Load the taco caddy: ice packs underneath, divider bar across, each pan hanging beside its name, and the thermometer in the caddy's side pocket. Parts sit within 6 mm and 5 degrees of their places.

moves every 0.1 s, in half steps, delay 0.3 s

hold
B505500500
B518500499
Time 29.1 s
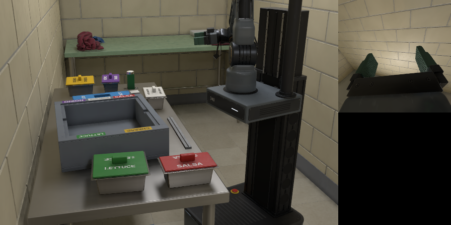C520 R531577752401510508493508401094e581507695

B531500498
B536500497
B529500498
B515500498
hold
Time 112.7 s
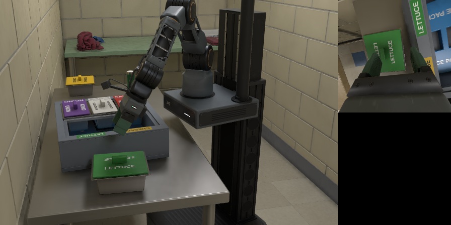C520 R462613533448584489482502598071e511530610

R512520481500500502500
R505512492
hold
hold
hold
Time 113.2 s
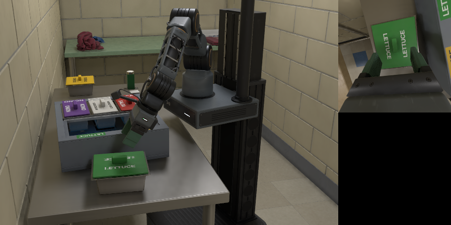C520 R469618523446584490483501599071e515539602

hold
R490514499
R478528498
R468544495
R466550495
R470548495
R474540496
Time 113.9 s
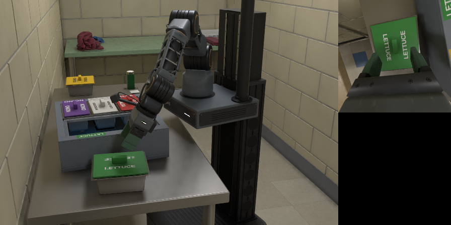C520 R467620523446584490483501599071e514541600

R480530498
R486520499
R494510499
hold
R500500500
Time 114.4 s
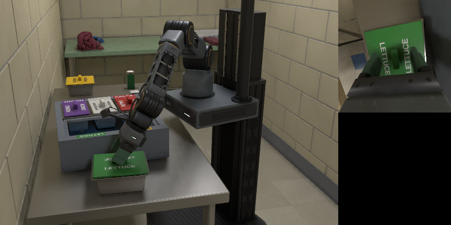C520 R460631521446584490483501599071e509549597

hold
R500500500500500498460
R500500500500500498460
R500500500500500500460
hold
R500500500500500500460
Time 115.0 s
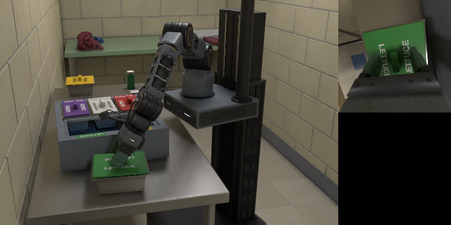C520 R459633521447584490483501598071e509550596

R500500500500500500460
R500500502500500500460
R500500502500500500463
hold
hold
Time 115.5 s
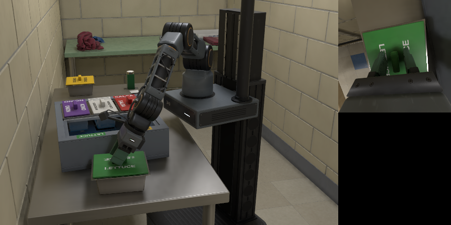C520 R459633521446584490483501598032e509550596

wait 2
R500496500
R498480500
R498458500
R498430502500498500500
R497412506500494500500
